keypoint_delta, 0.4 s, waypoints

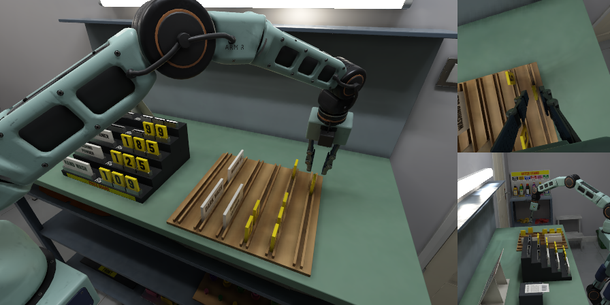R 263 392 553, 11 96 25, 92 0 -39, 30. Base. Camera 505, 0 53 85, 100 -1 0

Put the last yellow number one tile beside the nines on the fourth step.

R501547500499500500499500501 B500500500
